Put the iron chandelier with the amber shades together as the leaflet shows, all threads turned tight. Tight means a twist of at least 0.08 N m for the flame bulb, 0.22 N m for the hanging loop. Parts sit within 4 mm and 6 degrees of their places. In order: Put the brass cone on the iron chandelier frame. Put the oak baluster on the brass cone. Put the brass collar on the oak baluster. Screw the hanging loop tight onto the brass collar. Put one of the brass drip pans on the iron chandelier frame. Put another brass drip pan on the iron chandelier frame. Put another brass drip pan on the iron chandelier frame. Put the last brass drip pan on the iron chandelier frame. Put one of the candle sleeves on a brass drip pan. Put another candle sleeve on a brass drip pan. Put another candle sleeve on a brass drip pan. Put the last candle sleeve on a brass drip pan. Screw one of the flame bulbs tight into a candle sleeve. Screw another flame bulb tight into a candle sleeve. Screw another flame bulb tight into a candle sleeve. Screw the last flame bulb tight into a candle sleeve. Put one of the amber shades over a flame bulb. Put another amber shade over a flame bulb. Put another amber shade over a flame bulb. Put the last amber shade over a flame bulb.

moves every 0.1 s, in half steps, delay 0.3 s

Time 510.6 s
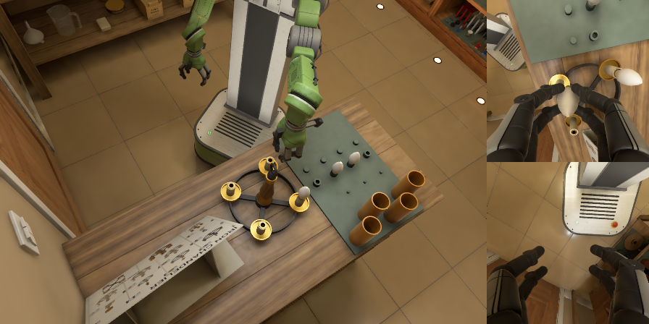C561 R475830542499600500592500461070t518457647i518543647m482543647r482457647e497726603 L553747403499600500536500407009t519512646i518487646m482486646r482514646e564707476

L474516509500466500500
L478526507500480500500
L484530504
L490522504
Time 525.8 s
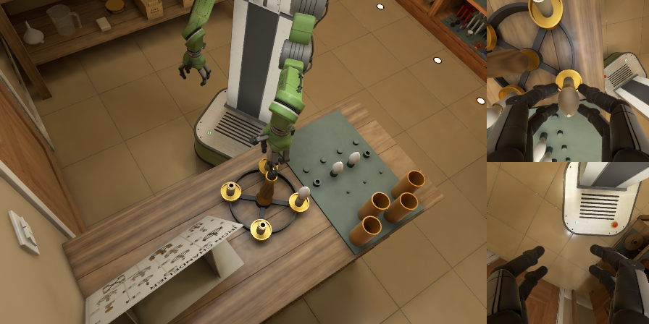C561 R475830542499600500592500461070t518457647i518543647m482543647r482457647e497726603 L547760407500600499457500590028t518522647i518478647m482478646r482523646e562724477

Lt500495500i500505500m500504500r500496500
Lt500497500i500505500m500504500r500496500
Lt500501500i500505500m500504501r500496501
Li500500499m500504500r500496500
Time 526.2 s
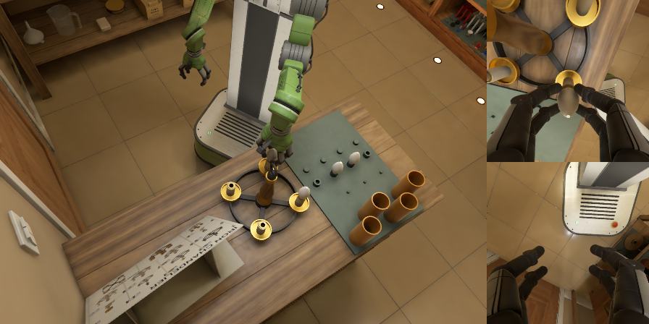C561 R475830542500600500592500461070t518457647i518543647m482543647r482457647e497726603 L546760407500600500427500569016t518516647i518484647m482483646r482518646e562724477

L502500502500508500500t500495498i500504498m500503498r500497498
L502500502500544500500t500490496i500509496m500507496r500492496
L500498502500582500500i500510496m500507496r500492496
L500498502500598500500t500492497i500510496m500507497r500491497
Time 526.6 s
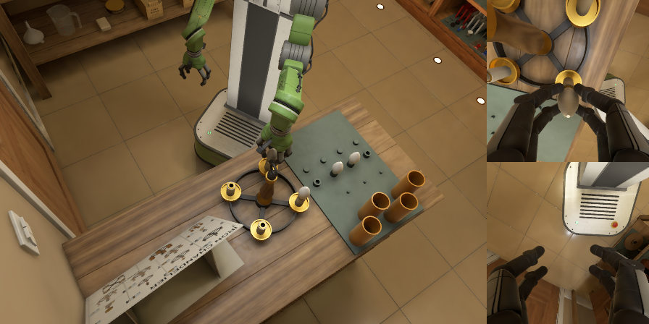C561 R475830542499600500592500461070t518457647i518543647m482543647r482457647e497726603 L546760407500600500428500570014t518516647i518486647m482486647r482516647e562724477

L502498502500602500500t500492497i500511496m500509497r500490496
L502496502500604500500t500491497i500513495m500510496r500489496
Re500500500 L502496502500604500500m500511496e502486504
L502498502500604500500i500514495
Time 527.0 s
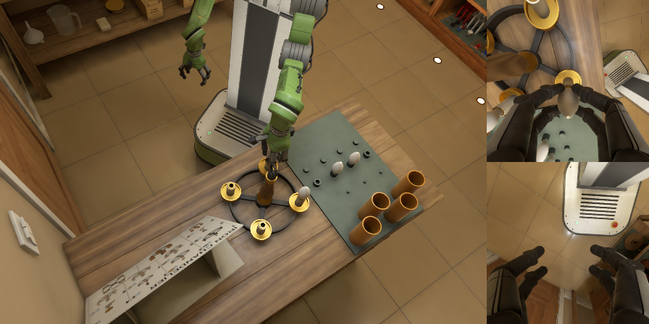C561 R475830542500600500592500461070t518457647i518543647m482543647r482457647e497726603 L546760407500600500470500595009t519513646i518487646m482487645r482514646e562724478

L502498502500602500500m500510496
L502498502500602500500
L502498502500604500500
L502498502500604500500
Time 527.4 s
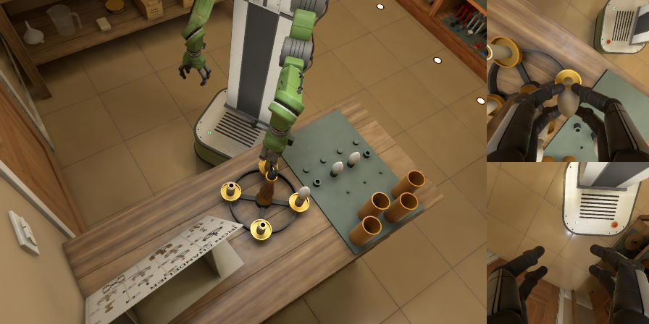C561 R475830542500600500592500461070t518457647i518543647m482543647r482457647e497726603 L546760407500600500554500584008t519512646i518487646m482488645r482513645e562721478

L502498502500602500500
L502498502498602500500
L502498502498604500500
L502498502500604500500
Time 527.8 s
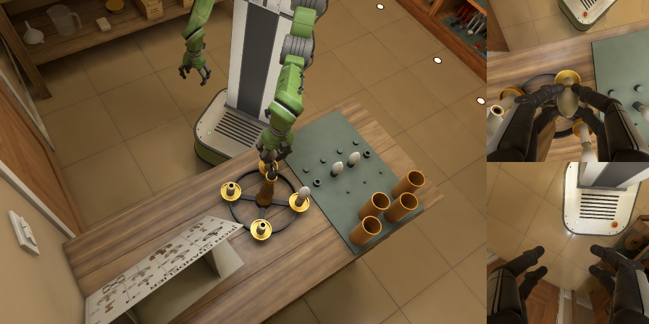C561 R475830542500600500592500461070t518457647i518543647m482543647r482457647e497726603 L546761407500600501595500532008t519512646i518487646m482488645r482513645e562719479

L502498502500602500500
L502498502500602500500
L502498502500604500500
L502498502500604500500
